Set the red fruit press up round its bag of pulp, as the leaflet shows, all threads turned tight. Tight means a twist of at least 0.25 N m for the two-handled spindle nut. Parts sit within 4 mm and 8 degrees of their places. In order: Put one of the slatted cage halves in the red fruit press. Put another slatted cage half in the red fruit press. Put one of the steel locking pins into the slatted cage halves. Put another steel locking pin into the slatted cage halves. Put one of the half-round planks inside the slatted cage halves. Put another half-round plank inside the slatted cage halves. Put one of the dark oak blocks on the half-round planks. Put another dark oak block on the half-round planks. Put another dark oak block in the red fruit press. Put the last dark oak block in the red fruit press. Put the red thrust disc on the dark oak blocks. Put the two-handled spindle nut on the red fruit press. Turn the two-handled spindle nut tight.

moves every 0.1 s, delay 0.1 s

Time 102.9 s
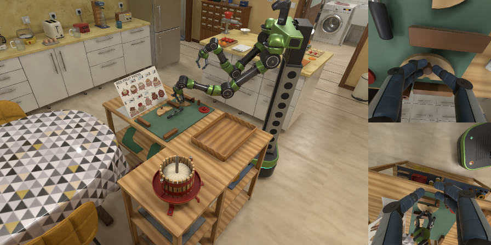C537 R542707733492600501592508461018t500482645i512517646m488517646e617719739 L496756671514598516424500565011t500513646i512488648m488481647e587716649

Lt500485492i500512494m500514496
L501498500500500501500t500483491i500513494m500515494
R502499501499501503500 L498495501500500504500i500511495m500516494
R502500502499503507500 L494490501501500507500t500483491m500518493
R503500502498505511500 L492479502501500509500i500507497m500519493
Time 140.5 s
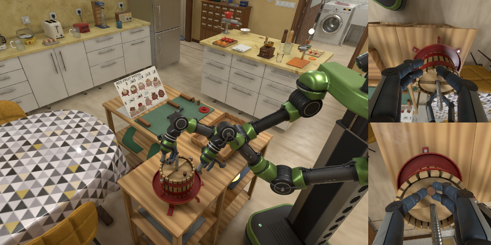C537 R485718463499600508568495573007t500488644i512513646m488510645e575698487 L527706439487598514428501431025t500522646i512480647m488480646e614702422

R502498500505500505500
R502499499
R501499499502500502500
hold
hold
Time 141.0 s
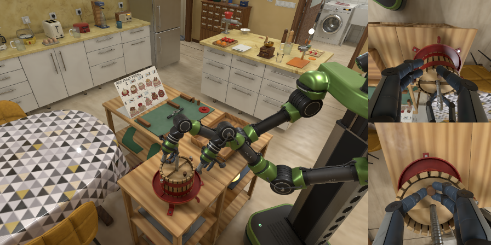C537 R485718463494599513569495573007t500488644i512513646m488510645e577700485 L527706439487598514428501431025t500522646i512480647m488480646e614702422

hold
R501499501
R500498501
R500500501
R501504501
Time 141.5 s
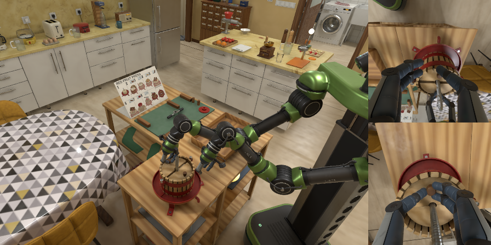C537 R485718464493599513569495573007t500488644i512513646m488510645e577700486 L527706439487598514428501431025t500522646i512480647m488480646e614702422

R501507500
R501508500
R501506500
R502505499
R502503499
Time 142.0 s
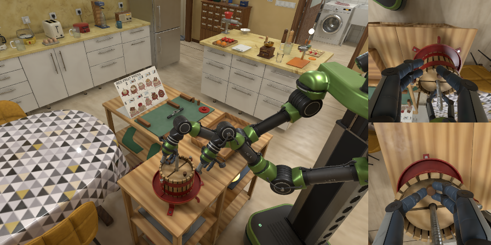C537 R484721464493599513569495573007t500488644i512513646m488510645e578701486 L527706439487598514428501431025t500522646i512480647m488480646e614702422

hold
hold
R503501498499500498500
R504501497497500496500
hold
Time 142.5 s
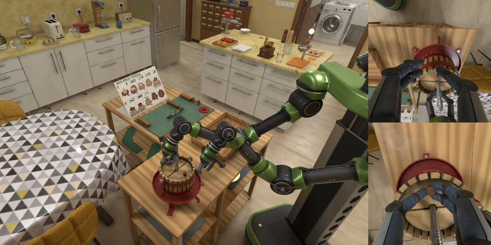C537 R485721464495599511569495573007t500488644i512513646m488509645e577700486 L527706439487598514428501431025t500522646i512480647m488480646e614702422

R503502499
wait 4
Rm500488496
hold
hold
Rt500511495i500485493m500493497 L501499499501499503500
Rt500501500i500498500m500499500 L500498498502497506500
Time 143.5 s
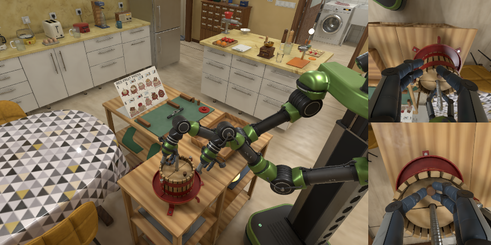C537 R485721463496599510569495573007t500487644i512513646m488509645e577700486 L527706439487598514428500431025t500522646i512480647m488480646e614702422

Rt500499500i500501500m500501500 L499498498504495510500
Rt500498500i500502500m500503500 L498498498505494513500
R502503499500500500500t500497500i500503500m500504500 L498498498507493517500
R501501499t500497500i500503500m500504500 L498497498507492519500
Ri500502499m500503500 L498496497508491520500
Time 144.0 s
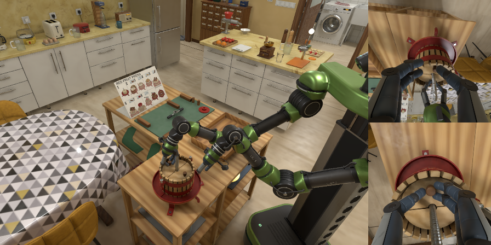C537 R485723463497599510568495573015t500483644i512518646m488513645e577700486 L525706438465592520436492424025t500522646i512480647m488480646e620710420

Rt500499500 L499496497509491519500
R502497499m500503500 L501497495510489515500
R502496499t500498501i500501501m500504501 L503499494511486511500
Rm500504501 L505500492513483507500
R501497500t500497501i500501501m500503501 L506502491514482504500
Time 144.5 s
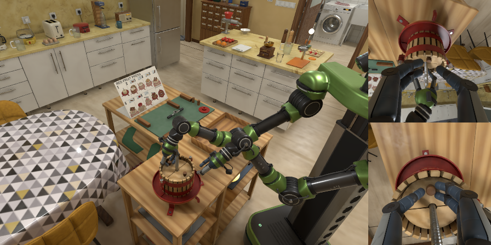C537 R485722463497599510568495573020t500481645i512519646m488518646e577700486 L524704437442578524453493412025t500522646i512480647m488480646e627718418

R501493500 L507502490514482503500
R501488500 L506503490514483503500
R501483499 L506502491515483503500
R502480499m500501500 L506502491516483503500
R503473500 L506502491516483503500
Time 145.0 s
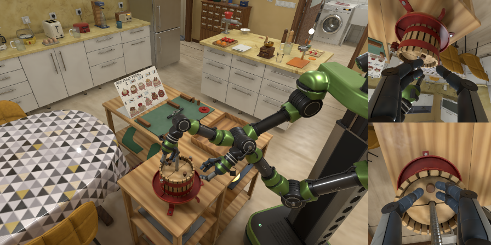C537 R485717463497599510568495573023t500479645i512520646m488519646e576698486 L526706433432569524479513403025t500522646i512480647m488480646e630721416

R505469504 L506502491516484503500
R516474517500499500500 L507503490516484503500
R527485530499498499500 L507503490517485502500
R539497540499497499500 L508503490518485503500
R545503541499496499500 L508502491518485503500
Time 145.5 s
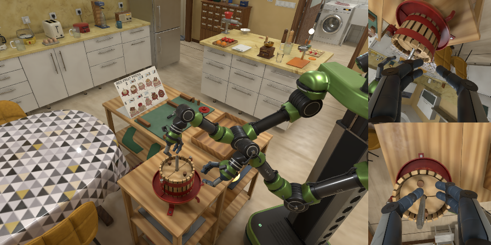C537 R493708472496600509567496574023t500479645i512520646m488520646e577701491 L528707429423560523501537407025t500522646i512480647m488480646e633724414

R552507533499496499500 L509504490518486503500
R558509522499496499500 L509503490518486503500
R562510506498495502500 L511505489518487503500
R563510494497495505500 L512505488519487504500
R563510485497495507500 L514506487519488504500
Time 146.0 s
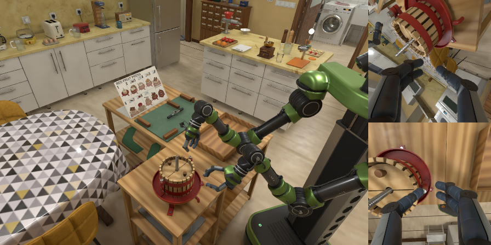C537 R517712480492600506562500579023t500479645i512520646m488520646e591719496 L532709424416550521517562423025t500522646i512480647m488480646e638729410

R563510481497495508500 L517506487520488504500
R563510479496495507500 L520507487520488503500
R562510478496495505500 L522508487520488503500
R561510477496495502500 L525510486520489502500
R560511476497495500500 L528511485520489501500
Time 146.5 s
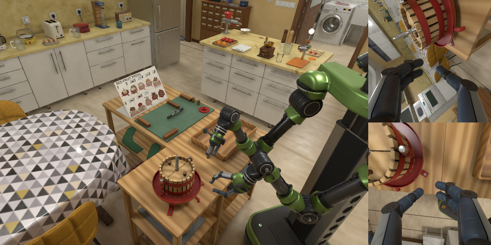C537 R544716471482598499555511583023t500479645i512520646m488520646e613734495 L540712419410539519525583450025t500522646i512480647m488480646e648735405

R557513471497495498500 L532513484520489499500
R552516465498494497500 L534513484520489498500
R541519457499495494500 L534513484520489497500
R530521450501495491500 L532512484520489497500
R517522447503496488500 L527510485520489497500
